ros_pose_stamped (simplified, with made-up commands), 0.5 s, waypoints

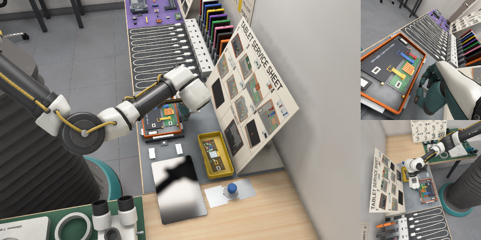R 432 -426 793, 0 0 -100, 61 79 0, 1, tips 18 34 106, 19 57 108, 6 44 67, -10 40 60, -21 40 54. Base. Camera -60 -851 1541, 48 43 -77, 65 -76 -2
pose: {position: {x: 0.4317, y: -0.4264, z: 0.7928}, orientation: {x: 0.324, y: 0.946, z: -0.001, w: 0.002}}
gripper: {position: 0.0010}
thumb: {thumb_x: 0.0178, thumb_y: 0.0341, thumb_z: 0.1064}
index: {index_x: 0.0190, index_y: 0.0567, index_z: 0.1077}
middle: {middle_x: 0.0064, middle_y: 0.0435, middle_z: 0.0673}
ring: {ring_x: -0.0100, ring_y: 0.0403, ring_z: 0.0600}
little: {little_x: -0.0213, little_y: 0.0399, little_z: 0.0541}
base: {forward: 0.0000, left: 0.0000, turn_left: 0.000}

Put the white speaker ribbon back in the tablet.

pose: {position: {x: 0.3518, y: -0.3810, z: 0.8040}, orientation: {x: 0.333, y: 0.943, z: 0.002, w: 0.002}}
gripper: {position: 0.0002}
thumb: {thumb_x: 0.0186, thumb_y: 0.0383, thumb_z: 0.1043}
index: {index_x: 0.0196, index_y: 0.0526, index_z: 0.1056}
middle: {middle_x: 0.0064, middle_y: 0.0435, middle_z: 0.0638}
ring: {ring_x: -0.0099, ring_y: 0.0414, ring_z: 0.0564}
little: {little_x: -0.0214, little_y: 0.0411, little_z: 0.0516}
